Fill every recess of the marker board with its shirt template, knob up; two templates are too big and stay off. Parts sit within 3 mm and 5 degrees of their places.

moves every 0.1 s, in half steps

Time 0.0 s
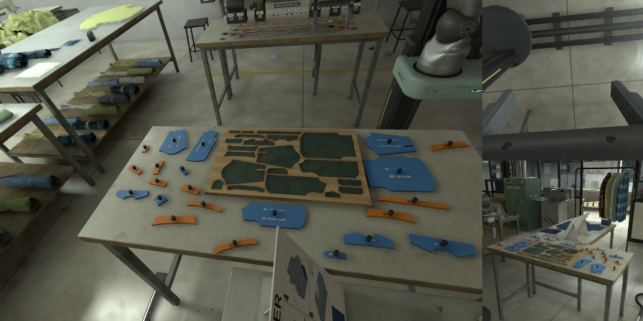C545 R579591512500600500402500518110e659498487

R500500500500500500460
R504502493500500500460
R507506481500500500460
R515512461500500500460
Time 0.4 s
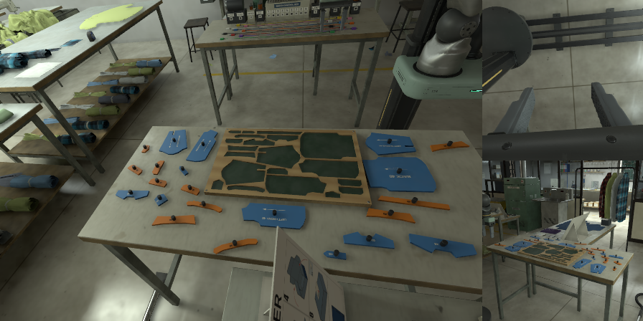C545 R580592509500600500402500518050e660498486

R524520440500500500468
R536526421
R543532406
R547536398
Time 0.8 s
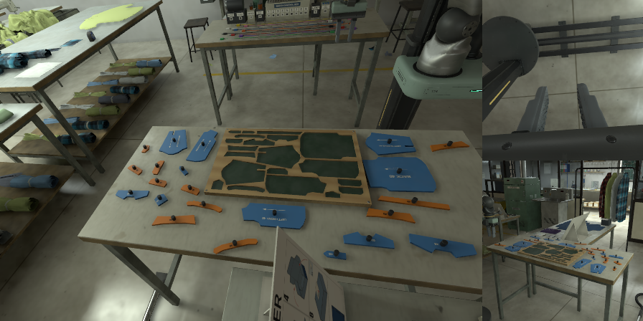C545 R589598491500600500402500518033e667497485

R551542397
R553546398
R556548398
R557550400
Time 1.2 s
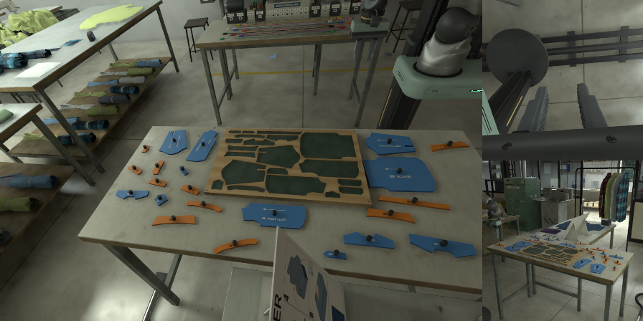C545 R601608469500600500402500518033e672496483

R559552401
R560552402
R561552404
R563552405
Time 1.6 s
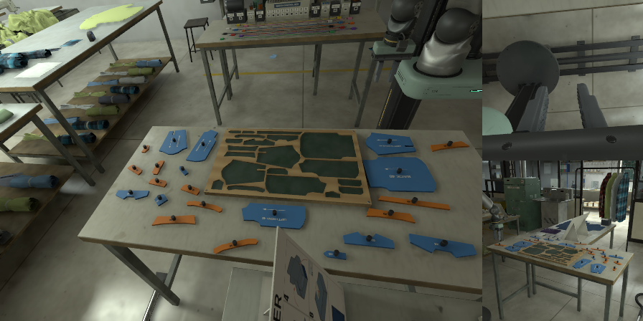C545 R612619450500600501402500518033e670497479

R564550404
R567548407
R569544408
R570540409
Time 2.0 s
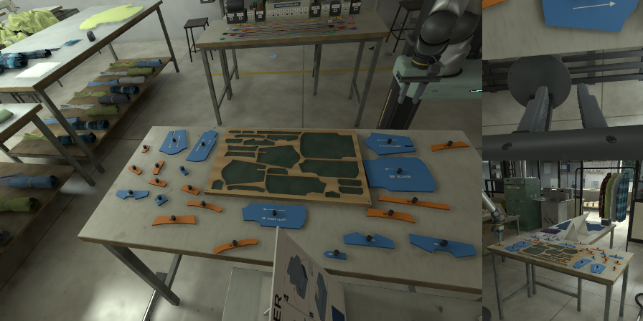C545 R629630427500600501402500518033e665498469

R572534411
R573528412
R576524412
R570518421
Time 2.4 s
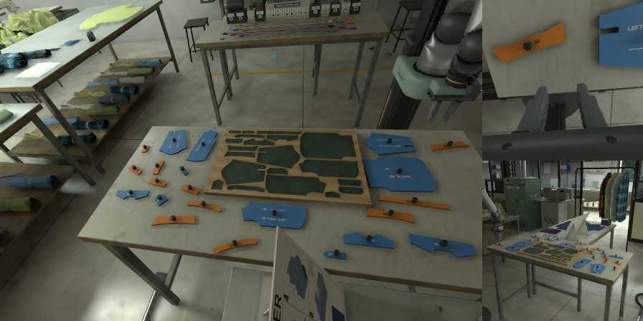C545 R644636410500600500402500518033e664502456

R562512432
R548506449
R530504468
R515502484
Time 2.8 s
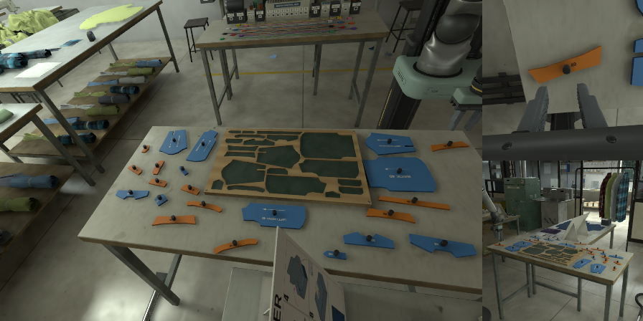C545 R655638398500600500402500518033e666504448

hold
R501500499
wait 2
R497504500
R494510497
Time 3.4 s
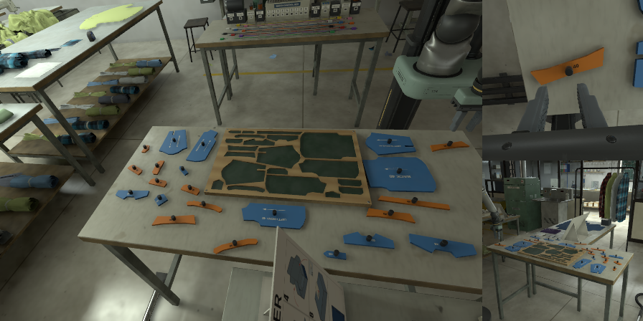C545 R655638398500600500402500518033e666505448

R491522495
R487536493
R489540495
R493532496
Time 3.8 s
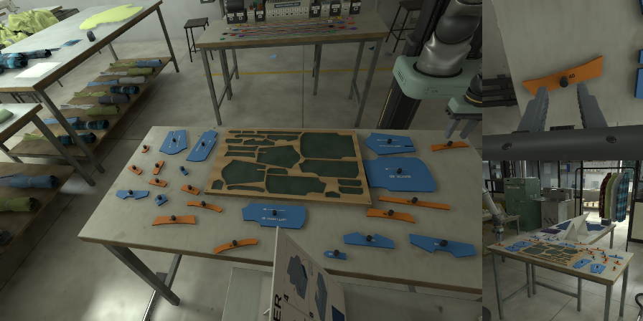C545 R653644397500600500402500518033e663508441

R497526500
R500526500
R500522500
R500514500
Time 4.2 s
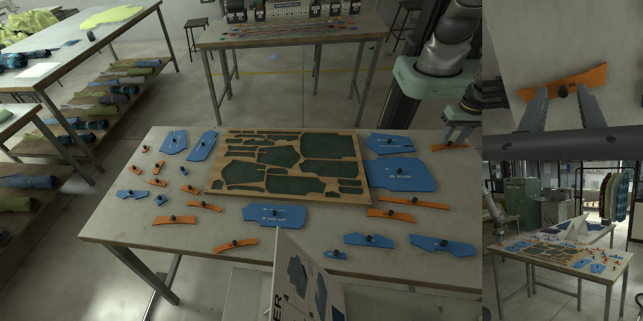C545 R653650396500600500402500518033e661511437

R499508501
hold
R500500500
R500498500500500500467
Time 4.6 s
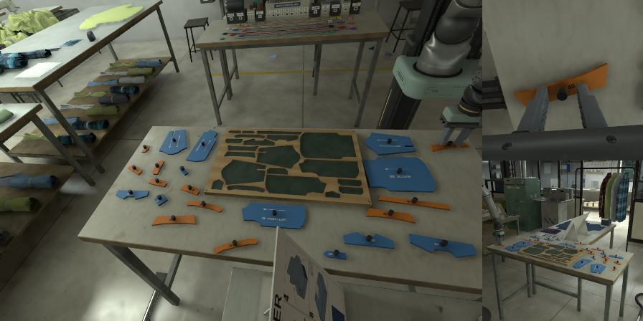C545 R652651397500600500402500518033e661512436

hold
hold
hold
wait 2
R497488500
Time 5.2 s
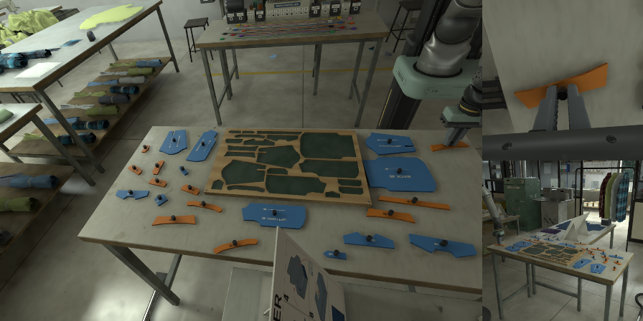C545 R652651397500600500402500518011e661512436

R490472499e495486526
R472456498500502500500
R450450494500504500500
R425458492500508500500
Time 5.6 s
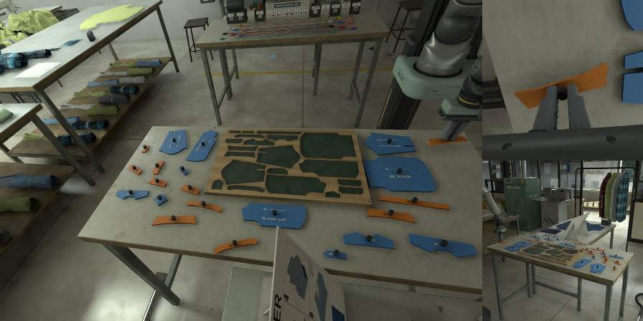C545 R648644396500600500402500519011e660508443

R404470491500510500500
R391486490500510500500
R387496491500510500500
R384500491500510500500
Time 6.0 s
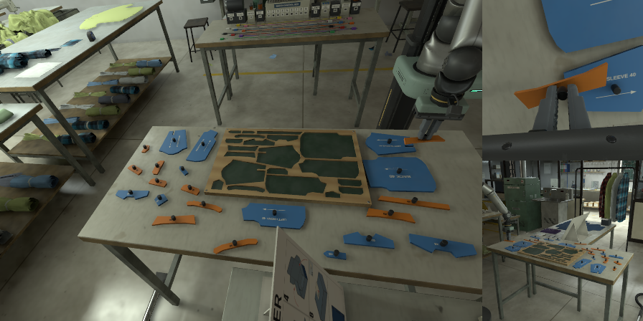C545 R623639394500600500404500527011e650510445

R384500491500510500500
R385500490500510503500
R384500488500510503500
R385500490500508500500
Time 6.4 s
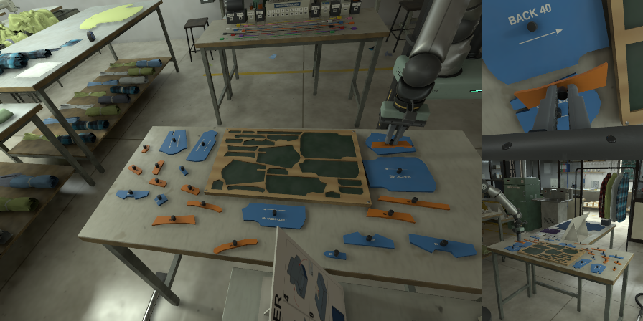C545 R601639392500600500406500533011e638517442

R387502491500510500500
R398502491499510501500
R415500493499506501500
R440500496499504501500
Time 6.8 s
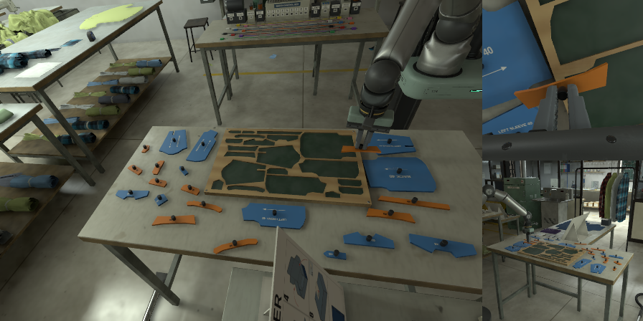C545 R576639389500600500408500540011e627526441

R465500497
R486500497500502500500
hold
hold
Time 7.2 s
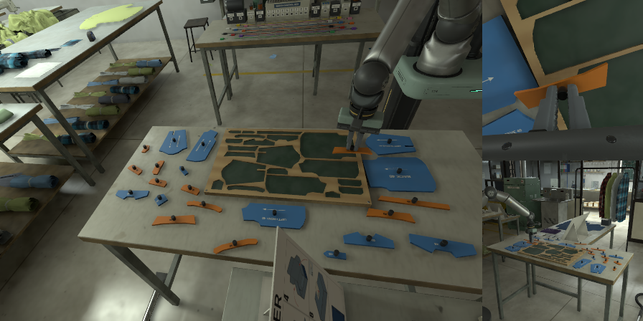C545 R571639389500600500409500541011e625529440

R500500500
hold
B500495500
B500485500
B500474500
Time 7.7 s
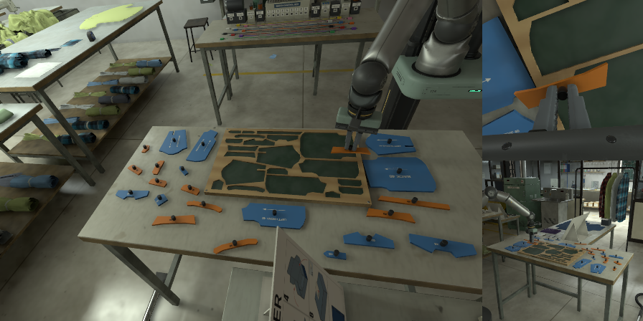C545 R570639389500600500409500541011e622529441

R497500500500500500500 B500464500
B500456500
B500449500
B500443500
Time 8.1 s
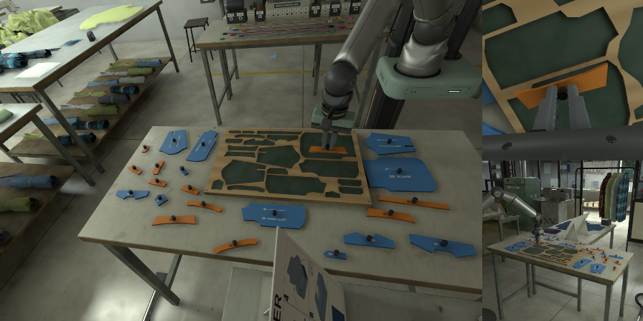C545 R553639392500600500409500541011e604529444

B500438500
B500435500
B500434500
B500434500
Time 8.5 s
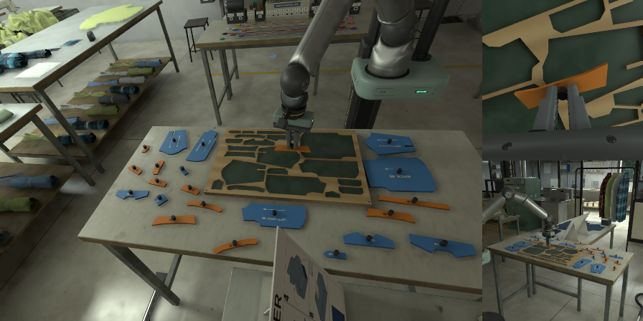C545 R526639397500600500409500541011e576529449

B500436500
B500440500
B500445500
B500452500
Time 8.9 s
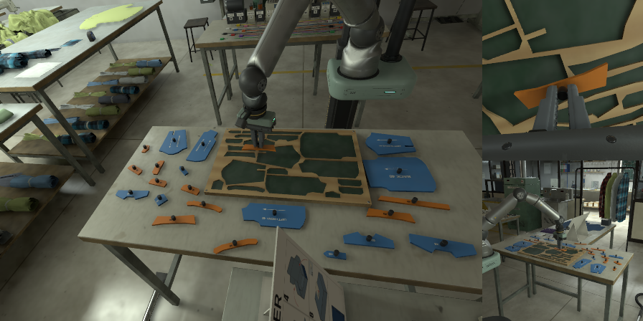C545 R495639403500600500409500541011e550529454

B500460500
B500468500
B500478500
B500489500
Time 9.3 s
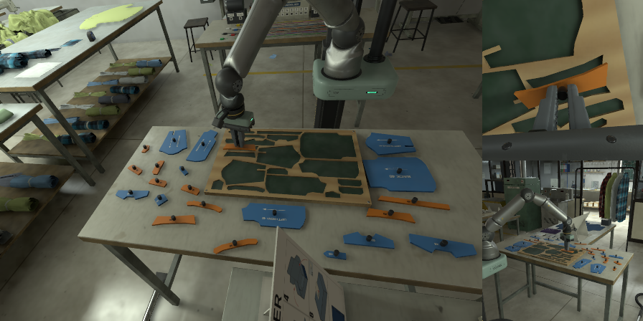C545 R481639405500600500409500541011e535529457

hold
hold
hold
hold
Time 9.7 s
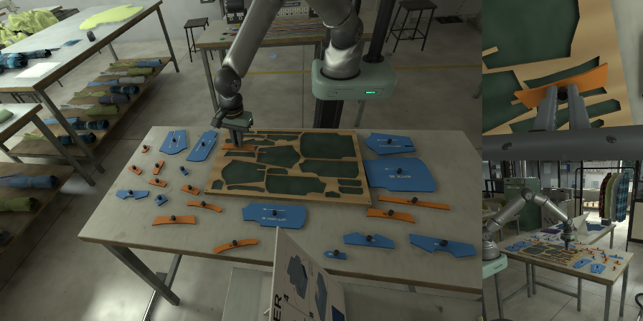C545 R481639406500600500409500541011e535529457

hold
R501504501
R500510503
R500520503
R500528503
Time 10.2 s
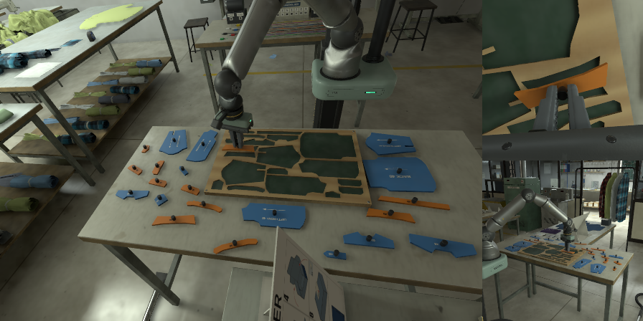C545 R481641406500600500409500541011e534530456

R500526503
R501518501
R500510500
hold
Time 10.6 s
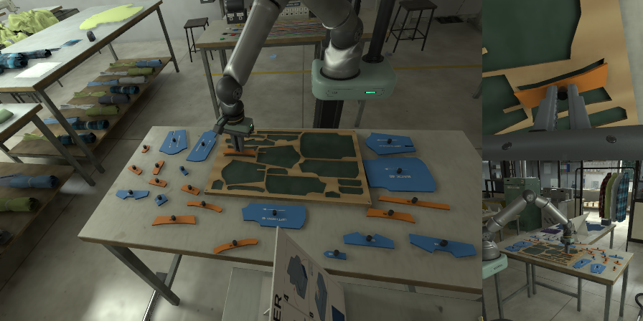C545 R481645406500600500409500541011e533531455

hold
hold
R501502499
R501504496
R500506497
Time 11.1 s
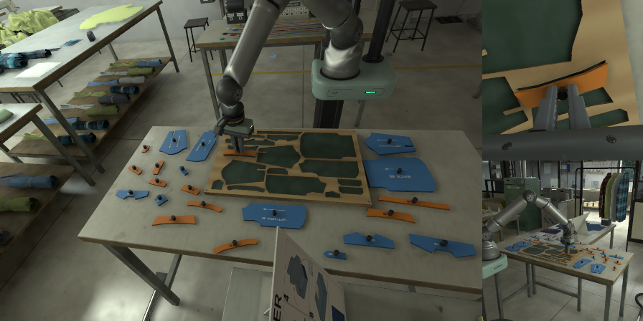C545 R481646406500600500409500541011e533532455

R500506500
R500506500
R500508500
R500508500
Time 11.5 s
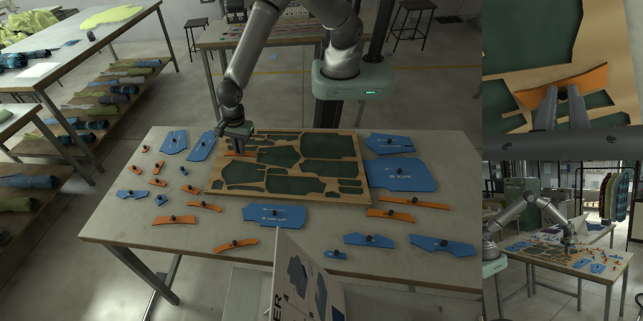C545 R481648406500600500409500541011e532533455

R500506500
hold
hold
R500500500500500500522
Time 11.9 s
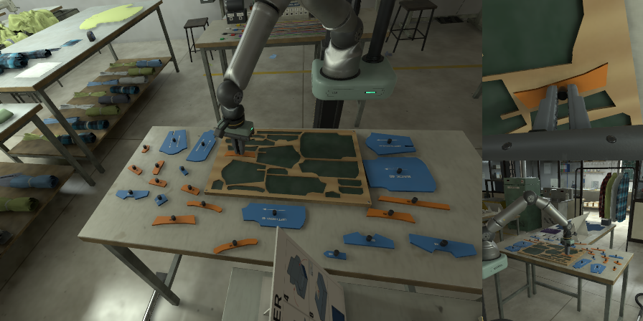C545 R481648406500600500409500541011e532533454

hold
hold
hold
hold
R500490500
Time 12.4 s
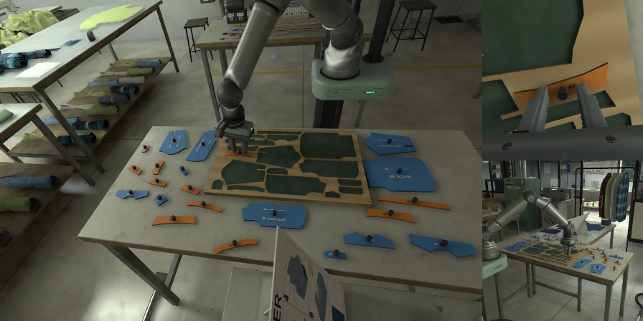C545 R481648406500600500409500541033e532533454

R497480500
R490470504500494500500
R480466512500486500500
R461472524500472500500
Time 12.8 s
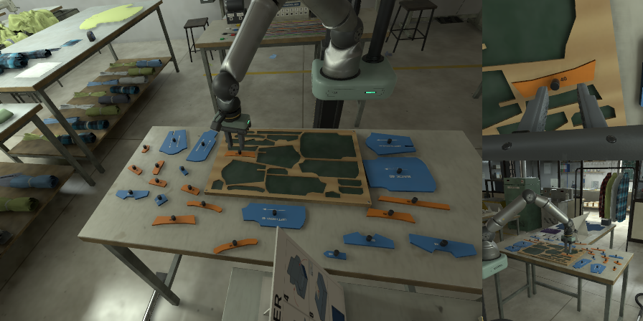C545 R477641408500600500406500534033e533531457

R441482532500460500500
R425492541500450500500
R416500547500442500500
R412504549500438500500
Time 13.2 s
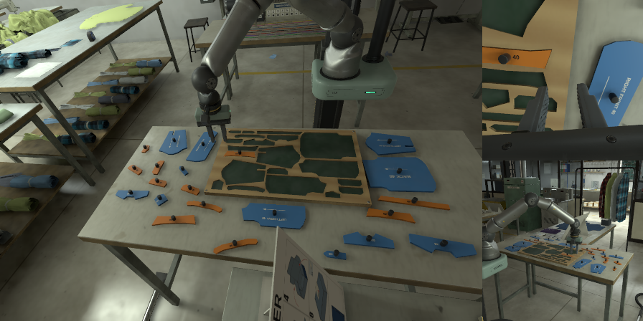C545 R463640415500600500400500500033e524535464

R413508547500440500500
R426512540500450500500
R443516531500460500500
R465516519499474501500
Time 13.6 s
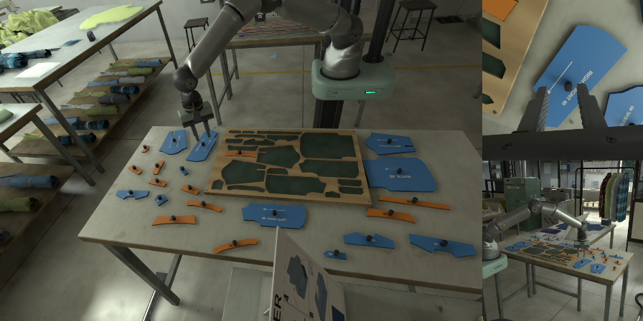C545 R446643425501600500408501460033e514545470

R482512510499488501500
R493506502
hold
R500500500501500501500
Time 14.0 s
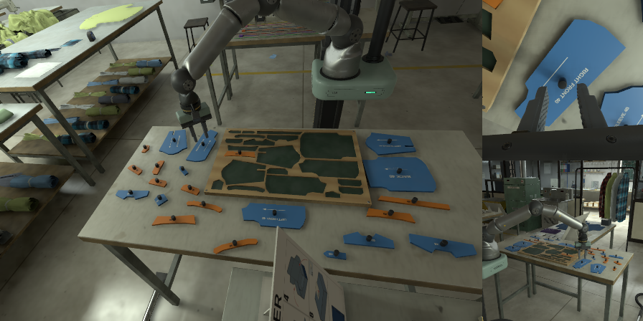C545 R444644426500600500410500457033e512547471

hold
R500502500
R500512500
R500524500
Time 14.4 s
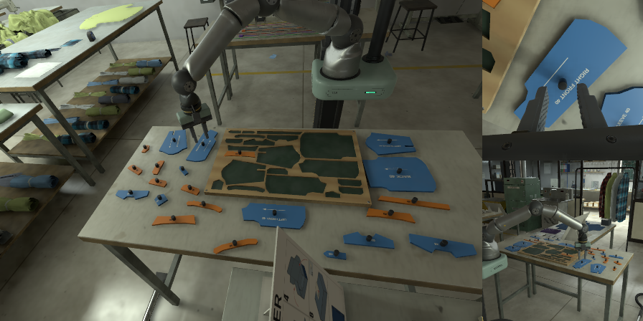C545 R444646426500600500410500457033e512547471

R499528499
R499528499
R500522500
R500512500
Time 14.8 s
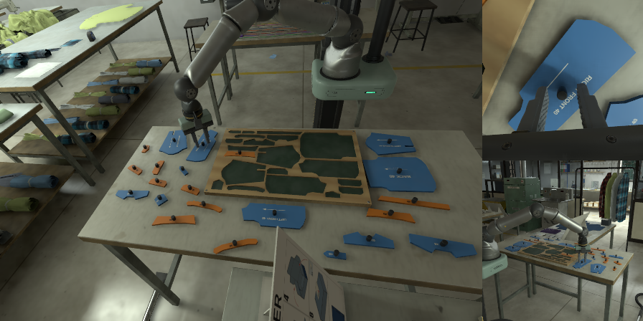C545 R444651425500600500410500457033e511551470

R500504500
R500502500
hold
R500500500500500500467
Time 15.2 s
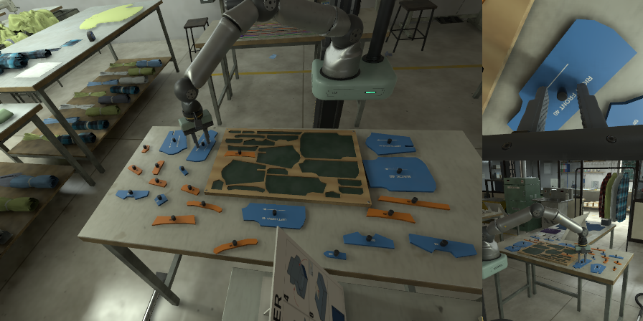C545 R444652425500600500410500457033e511551470

hold
hold
hold
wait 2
R501486499
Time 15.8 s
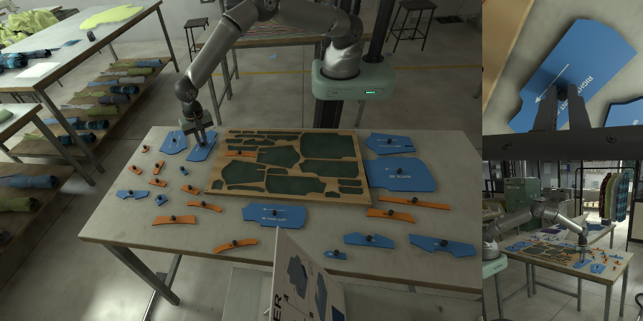C545 R444652425500600500410500457011e511551470

R507470496500504500500
R522456483500512500500
R540450469499520499500
R561454453500532500500
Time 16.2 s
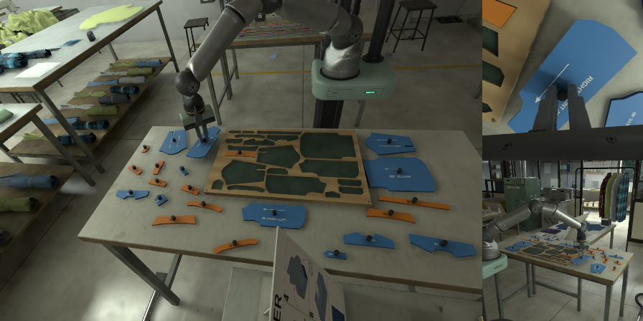C545 R448645423500600500407500463011e515544469

R577466443501540499500
R588484432501544499500
R589496430500548500500
R592500430500548500500
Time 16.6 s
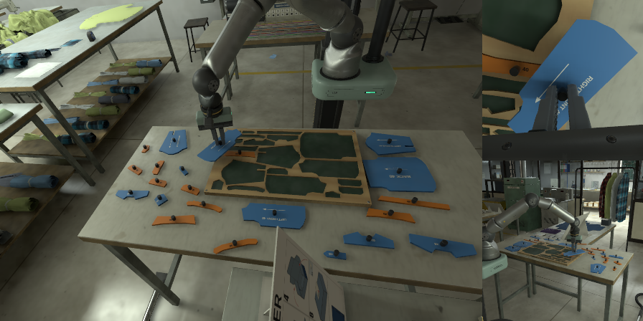C545 R467639408500600500400500498011e526535460

R592500430500548500500
R590498431500548500500
R589498430499548499500
R592500430499548499500
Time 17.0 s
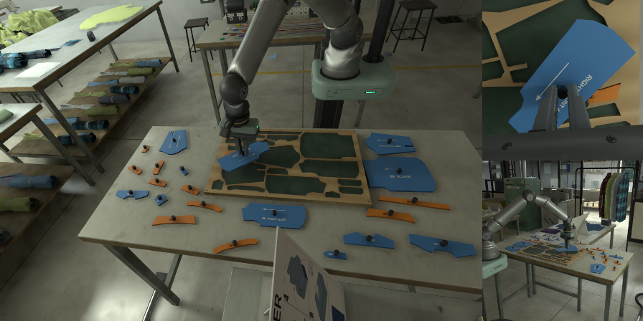C545 R487639392500600500406500534011e538531450

R592500430501550499500
R593498429500550500500
R589500430500548500500
R583504436500544500500
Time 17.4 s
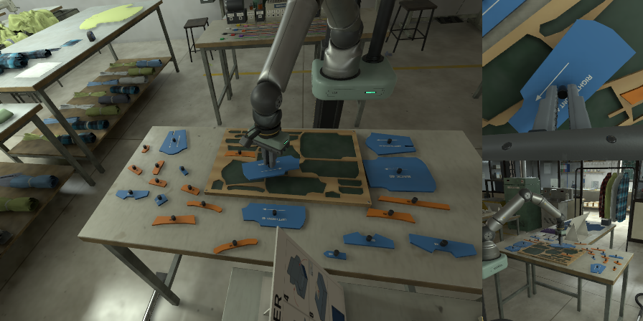C545 R508639377500600500425500566011e550531440

R575512442500540500500
R558520456500530500500
R539528471500520500500
R518526484499510499500
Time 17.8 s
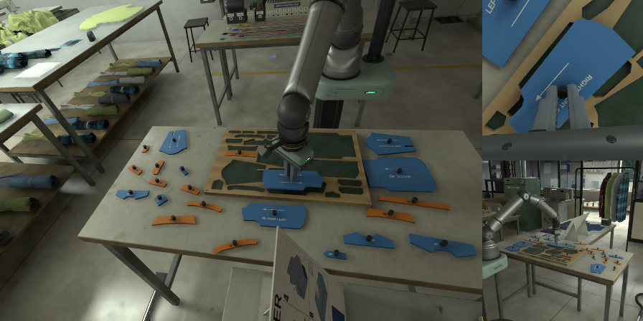C545 R520642368500600501442500581011e558534433

R506520494
R500510500
hold
hold
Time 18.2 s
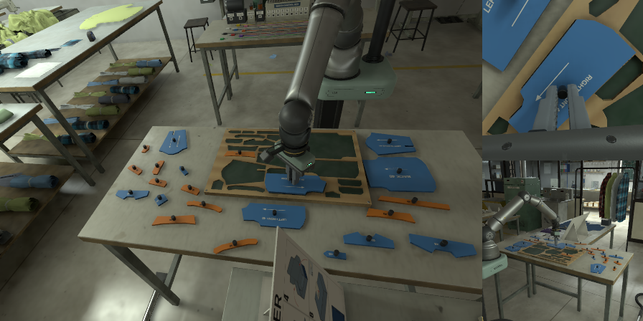C545 R522646367501600500444500583011e558536431

hold
R501500499
R501502499
R501506499
R500508500
R500506500
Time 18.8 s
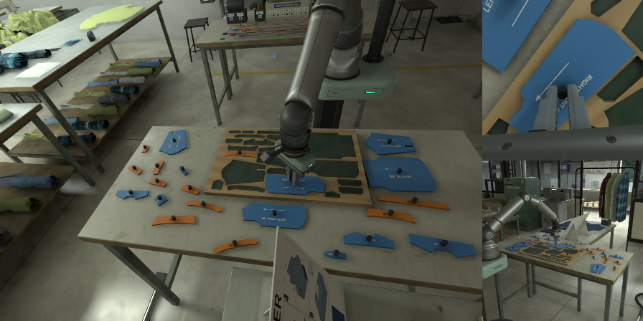C545 R522647366501600500444500583011e558536431

R500504500
hold
R500502500
R500502500500502500500
hold
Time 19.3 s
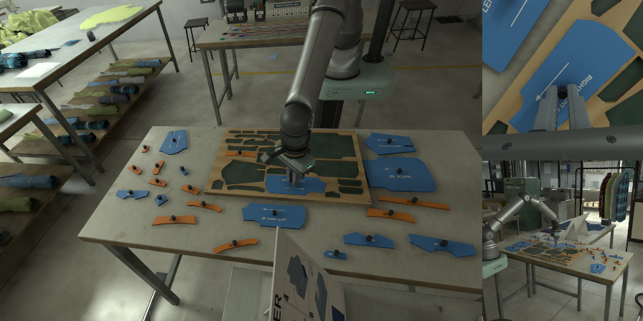C545 R522647366500600500444500583011e558537431

hold
R500502500500500500522
hold
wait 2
R500498500
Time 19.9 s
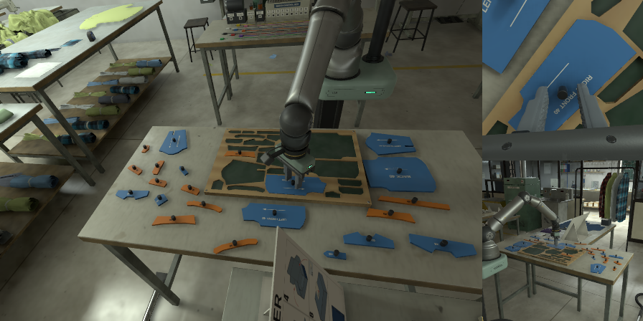C545 R522648366500600500444500583033e558537431

R500490500
R501482499499500501500
R508472491499498501500
R517468480499496501500
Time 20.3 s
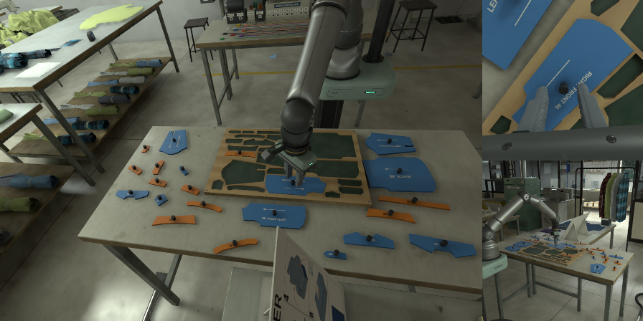C545 R523644366500600499444500583033e559535432

R532474458499492504500e515500493
R548486441499488504500e521512481
R565494424497484503500
R572498413497482503500
